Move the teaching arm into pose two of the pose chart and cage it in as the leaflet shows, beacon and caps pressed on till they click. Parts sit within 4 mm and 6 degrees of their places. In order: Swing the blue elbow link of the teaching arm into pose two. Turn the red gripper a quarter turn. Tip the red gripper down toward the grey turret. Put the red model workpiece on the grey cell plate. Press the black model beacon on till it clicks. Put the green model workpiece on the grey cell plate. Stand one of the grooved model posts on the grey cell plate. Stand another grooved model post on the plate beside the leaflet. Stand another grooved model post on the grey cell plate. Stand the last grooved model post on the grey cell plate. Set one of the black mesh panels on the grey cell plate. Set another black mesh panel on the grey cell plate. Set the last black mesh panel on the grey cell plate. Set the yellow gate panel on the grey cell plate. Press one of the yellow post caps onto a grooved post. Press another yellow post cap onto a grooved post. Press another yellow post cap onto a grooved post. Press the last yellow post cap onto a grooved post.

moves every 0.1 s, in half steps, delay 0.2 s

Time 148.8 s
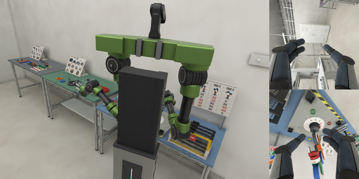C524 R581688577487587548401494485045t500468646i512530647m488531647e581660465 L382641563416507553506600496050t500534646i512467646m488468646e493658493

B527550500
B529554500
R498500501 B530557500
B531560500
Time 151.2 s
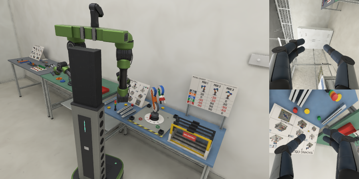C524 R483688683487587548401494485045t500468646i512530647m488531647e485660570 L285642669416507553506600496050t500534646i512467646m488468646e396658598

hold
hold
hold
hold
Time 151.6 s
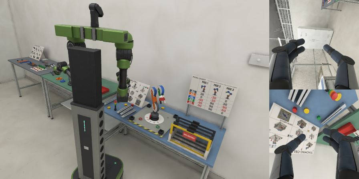C524 R484688682487587548401494485045t500468646i512530647m488531647e484660570 L285641668416507553506600496050t500534646i512467646m488468646e396658598

R497502499 L497504499
R499512498e500514500 L499512498e500514500
R501528496e500530500 L501528496e500530500
R503548497e499546498 L502546495e502546499
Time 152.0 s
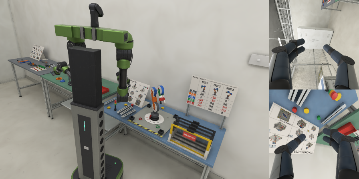C524 R483688683487587548401494485045t500468646i512530647m488531647e484660570 L285642669416507553506600496050t500534646i512467646m488468646e396658598

R501562497e501554497 L501562496e505552496
R501564497e501556497 L501564497e505554496
R499560498e499556498 L499562498e504556499
R499556498e500556500 L501558497e502556499
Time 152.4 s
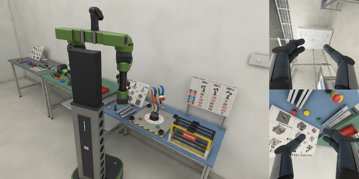C524 R484697683487587548401494485045t500468646i512530647m488531647e484668570 L285650669416507553506600496050t500534646i512467646m488468646e396666598

R499556498e500556500 L501556497e500556500
R501548497e501556502 L501548497e496558501
R501534497e499548503 L501532497e493550504
L499516498
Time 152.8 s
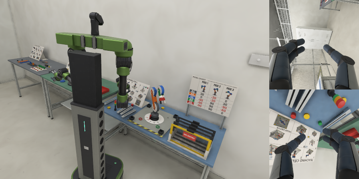C524 R483706683487587548401494485045t500468646i512530647m488531647e484677570 L285660669416507553506600496050t500534646i512467646m488468646e397675598

hold
hold
hold
R502504499
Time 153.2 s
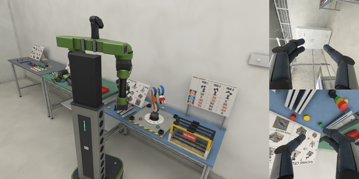C524 R483708683487587548401494485045t500468646i512530647m488531647e484681570 L285662669416507553506600496050t500534646i512467646m488468646e396679599

R512516511491504499500
R528534526482508498500
R545556546471514495500
R560576558464518493500
R571586564457520492500
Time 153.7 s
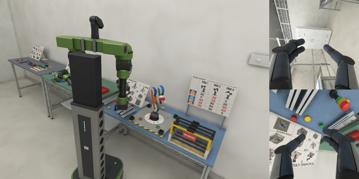C524 R486712685489589544401494487045t500468646i512530647m488531647e484681577 L285662668416507553506600496050t500534646i512467646m488468646e396679599

R576590567455522492500
R577590569453522493500
R576588567456520494500
R566574556462516494500
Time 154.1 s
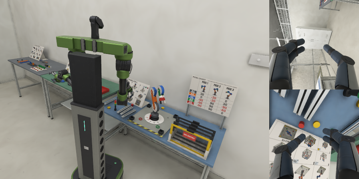C524 R497726695496597523400496500045t500468646i512530647m488531647e484677599 L285662669416507553506600496050t500534646i512467646m488468646e396679599

R553558543471512495500
R534536524482508498500
R518518511491504499500
hold
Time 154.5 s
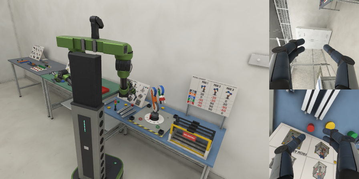C524 R507738704499600502400499509045t500468646i512530647m488531647e486668620 L285662669416507553506600496050t500534646i512467646m488468646e396679599

hold
hold
hold
R501522497
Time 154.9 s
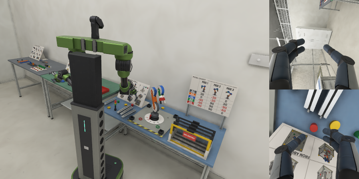C524 R509739705500600500400500510045t500468646i512530647m488531647e487666622 L285662669416507553506600496050t500534646i512467646m488468646e396679599

R502544495
R504560494
R502564495
R502560495
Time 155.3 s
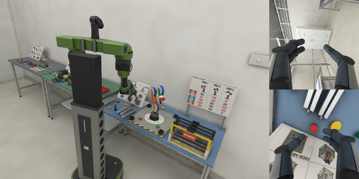C524 R509743704500600500400500510045t500468646i512530647m488531647e487666623 L285662669416507553506600496050t500534646i512467646m488468646e396679599

R501550497
R501534497
hold
hold
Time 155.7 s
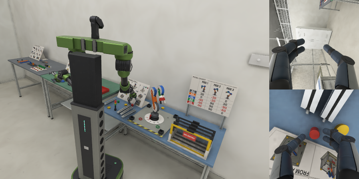C524 R509753704500600500401500510045t500468646i512530647m488531647e487663627 L285662669416507553506600496050t500534646i512467646m488468646e396679599

Rt500505500i500496500m500496500
Rt500506500i500495500m500495500
Rm500495500
Rt500506500i500495500m500495500
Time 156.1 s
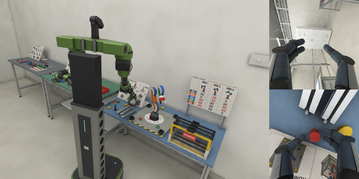C524 R509754704500600500400500510042t500470646i512529647m488529647e487663627 L285662669416507553506600496050t500534646i512467646m488468646e396679599

Rt500506500i500495500m500495500
Rt500506500i500495500m500495500
Rt500506500i500495500m500495500
Rt500506500i500495500m500495500
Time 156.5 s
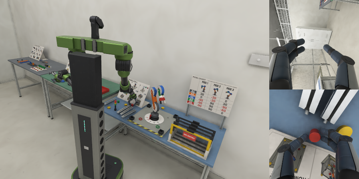C524 R509754704500600500400500510029t500478646i512523646m488523647e487663627 L285662669416507553506600496050t500534646i512467646m488468646e396679599

Rt500501500i500498500m500495500
Rt500513495i500491497m500491497
Rt500525487i500481492m500481492
Rt500534480i500474488m500474488
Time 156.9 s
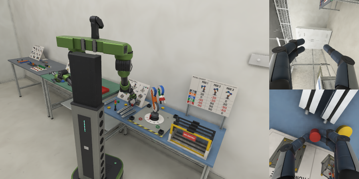C524 R509754704500600500400500510023t500481646i512520647m488520647e487663627 L285662669416507553506600496050t500534646i512467646m488468646e396679599

R499496498m500474488
R499488498t500530483i500474489m500473488
R499478498
R501466497
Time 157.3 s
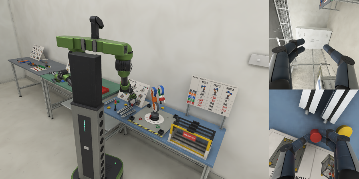C524 R509754704500600500400500510019t500484644i512520646m488520647e487663627 L285662669416507553506600496050t500534646i512467646m488468646e396679599

R501458497
R501454497
R501456497
R499466498
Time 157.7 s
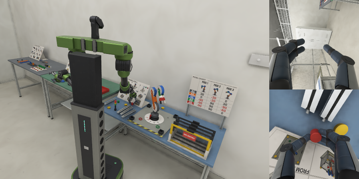C524 R509748704500600500400500510019t500484644i512520646m488520647e487665624 L285662669416507553506600496050t500534646i512467646m488468646e396679599

hold
hold
Rt500529484m500472487
hold
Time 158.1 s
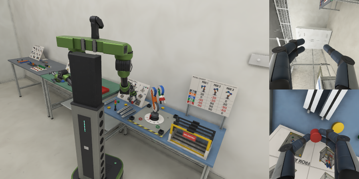C524 R509744704500600500401500510019t500484644i512520646m488520647e487666622 L285662669416507553506600496050t500534646i512467646m488468646e396679599

hold
R515494476500506500500
R530488452498512501500
R549482420498520501500
R560478397498524501500
R564480379496528501500
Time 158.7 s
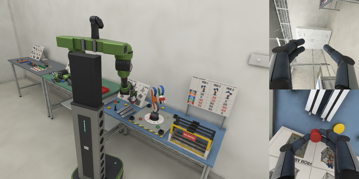C524 R512743700500600500401500514019t500484644i512520646m488520647e488669617 L285662669416507553506600496050t500534646i512467646m488468646e396679599

R561482369496528501500
R555488365496528501500
R547496361496526501500
R540504359497524503500
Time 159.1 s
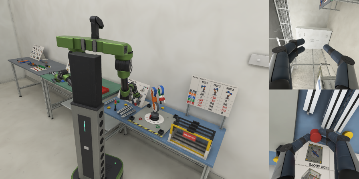C524 R521740682499600499404499528019t500484644i512520646m488520647e490676601 L285662669416507553506600496050t500534646i512467646m488468646e396679599

R535510357498524505500
R531514356499524504500
R528516355503526503500
R527516357505526502500
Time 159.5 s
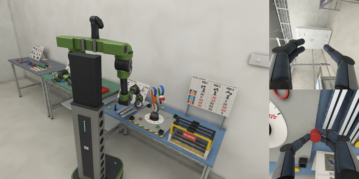C524 R528741660496600498409497541019t500484644i512520646m488520647e488680583 L285662669416507553506600496050t500534646i512467646m488468646e396679599

R525516364509526501500t500528485i500473488m500471486
R523520388509522501500
R518524418508518499500
R510520450
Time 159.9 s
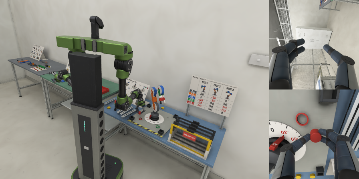C524 R532744638494600502415494553019t500484644i512520646m488520647e482681567 L285662669416507553506600496050t500534646i512467646m488468646e396679599

hold
hold
hold
hold
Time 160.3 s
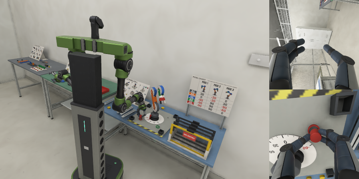C524 R534747630495600505419493558019t500484644i512520646m488520646e479680563 L285662669416507553506600496050t500534646i512467646m488468646e396679599

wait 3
R500500500
hold
hold
R500508500
R502514499
R501520497499502498500
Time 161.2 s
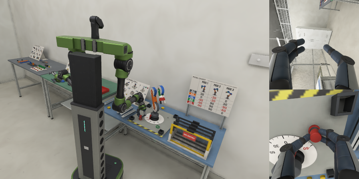C524 R534747630495600505419493558019t500484644i512520646m488520646e479680563 L285662669416507553506600496050t500534646i512467646m488468646e396679599

R501520497
R499520498
R499520498500500500500
R500514500t500528486
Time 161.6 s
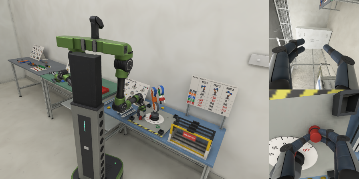C524 R534750629496600505419494559019t500484644i512520646m488520646e479680563 L285662669416507553506600496050t500534646i512467646m488468646e396679599

hold
hold
hold
hold
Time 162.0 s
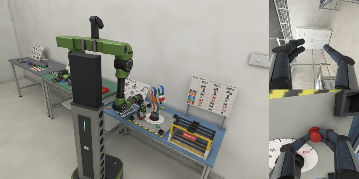C524 R534752630496600505419494559019t500484644i512519646m488520646e480680564 L285662668416507553506600496050t500534646i512467646m488468646e396679599

R499502498
Rt500521490i500479491m500478490
Rt500508498i500493498m500492498
Rt500499500i500501500m500501500
Rt500498500i500502500m500502500
R499502498t500497500i500503500m500503500
Rt500497500i500503500m500503500
Ri500503500m500503500
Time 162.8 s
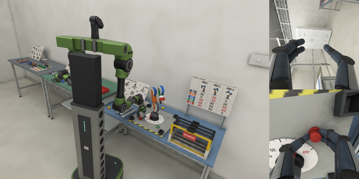C524 R534752630496600505419494559025t500481644i512522646m488523647e479680564 L285662669416507553506600496050t500534646i512467646m488468646e396679599

Rm500502500
R499494498t500495500i500502500m500503500
R501476497t500489500i500508500m500508500
R501452497t500489501
R499422503503504501500t500491501
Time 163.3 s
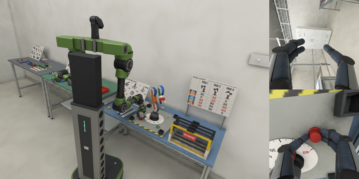C524 R534751629496600505419494559035t500475645i512526646m488527647e479680563 L285662669416507553506600496050t500534646i512467646m488468646e396679599

R491404511508510504500t500499501i500500501m500499500
R474422536519522506500t500501500i500499500m500498500
R458454561530534509500
R446484582537546510500i500499500
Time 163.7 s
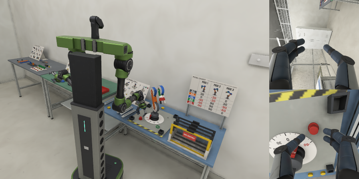C524 R533739632495599509422490562046t500468646i512531647m488531647e479680563 L285662669416507553506600496050t500534646i512467646m488468646e396679599

R442500590539552514500
R441508592537556517500
R443508592536556517500
R441506588532558521500
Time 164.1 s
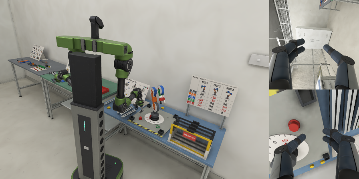C524 R524737646494595531442472576044t500469645i512530647m488530647e481680564 L285662669416507553506600496050t500534646i512467646m488468646e396679599

R443504585531560521500
R442500583527560523500
R442496583525560523500
R439492582521562524500
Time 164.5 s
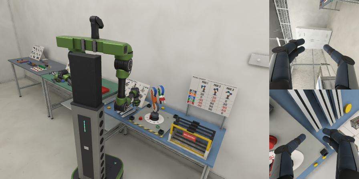C524 R515738661498588548472454584044t500469645i512530647m488530647e483681567 L285662669416507553506600496050t500534646i512467646m488468646e396679599

R437488581520562527500
R433484576514562529500
R430478575512560530500
R425472572509560533500
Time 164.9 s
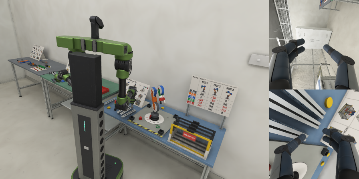C524 R506736674505582557508443582044t500469645i512530647m488530647e484681573 L285662669416507553506600496050t500534646i512467646m488468646e396679599

R418468570505560534500
R413464566502560535500
R406462560498558537500
R399458552492556539500
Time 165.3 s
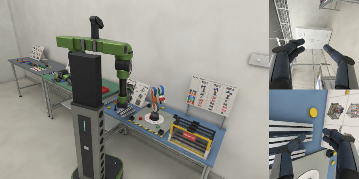C524 R493732686510581557543445571044t500469645i512530647m488530647e485680581 L285662669416507553506600496050t500534646i512467646m488468646e396679599

R396458542488554540500
R395462526482552540500
R396468510475552538500
R402478491470550536500
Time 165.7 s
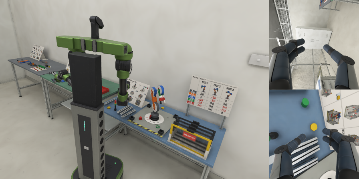C524 R477726694509586550573460555044t500469645i512530647m488530647e484679590 L285662669416507553506600496050t500534646i512467646m488468646e396679599

R412490473464548531500
R429504453459546527500
R446518436455544522500
R465526429457538517500
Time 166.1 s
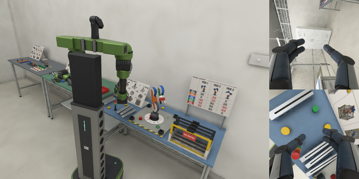C524 R463724691504595531591483538044t500469645i512530647m488530647e483678594 L285662669416507553506600496050t500534646i512467646m488468646e396679599

R480532429460532512500
R492532433465524508500
R499528441472520503500
R502520457482512502500
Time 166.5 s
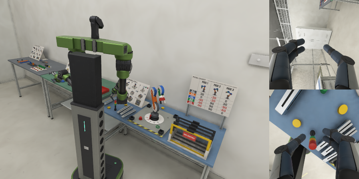C524 R458728680501600509598498522044t500469645i512530647m488530647e482678593 L285662669416507553506600496050t500534646i512467646m488468646e396679599

hold
hold
R501500496498502501500
hold
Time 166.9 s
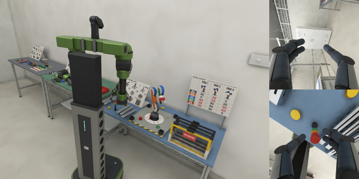C524 R458731674500600501599500516044t500469645i512530647m488530647e483679591 L285662669416507553506600496050t500534646i512467646m488468646e396679599

hold
hold
R503522497
R507544496
R507562496499498498500
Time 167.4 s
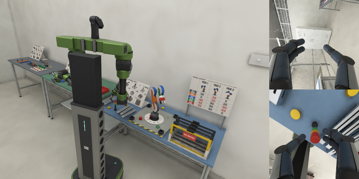C524 R458731674500600500599500516044t500469645i512530647m488530647e483679591 L285662669416507553506600496050t500534646i512467646m488468646e396679599

R507564496
R504560499
R502552499
R501536497
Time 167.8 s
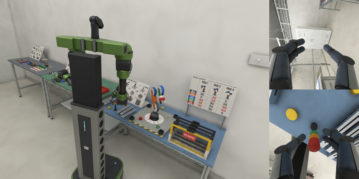C524 R459740674500600499599500517044t500469645i512530647m488530647e483679591 L285662669416507553506600496050t500534646i512467646m488468646e396679599

hold
hold
Rt500504500i500496500m500495500
Rt500505500i500495500
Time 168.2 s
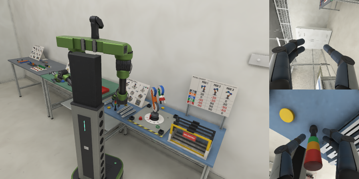C524 R459746674500600500599500517044t500469645i512530647m488530647e483679592 L285662669416507553506600496050t500534646i512467646m488468646e396679599

Ri500495500m500495500
Rt500505500i500495500m500495500
Rt500505500i500495500m500495500
Rt500505500i500495500m500495500
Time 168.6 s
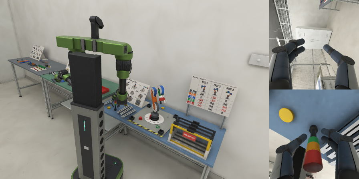C524 R459746674500600500599500517035t500474645i512525647m488525647e483679592 L285662669416507553506600496050t500534646i512467646m488468646e396679599

Rt500505500i500495500m500495500
Rt500505500i500495500m500495500
Rt500505500i500495500m500495500
Rt500505500i500495500m500495500
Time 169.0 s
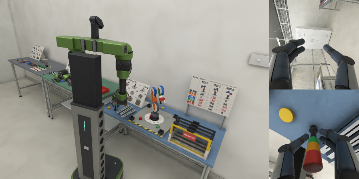C524 R459746674500600500599500517024t500479645i512520647m488520647e483679592 L285662669416507553506600496050t500534646i512467646m488468646e396679599

Rt500505500i500495500m500495500
Rt500505500i500495500m500494500
Rt500505500i500495500m500494500
Rt500500501i500494500m500494500
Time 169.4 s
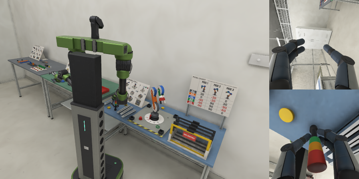C524 R459746674500600500599500517012t500485645i512514647m488514647e483679592 L285662669416507553506600496050t500534646i512467646m488468646e396679599

Rt500499500i500500499m500494500
Ri500500499m500494499
Rt500510496i500494497m500495497
Rt500522490i500483494m500487493
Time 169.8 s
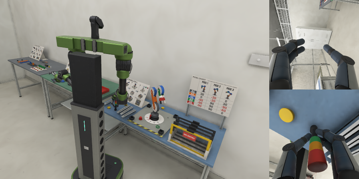C524 R459746674500600500599500517009t500485646i512512647m488508647e483679592 L285662669416507553506600496050t500534646i512467646m488468646e396679599

R500496500t500523489i500482493m500486492
R500484500t500522489i500480491m500485492
R499468498t500521489i500476489
R501454497i500475488m500494497
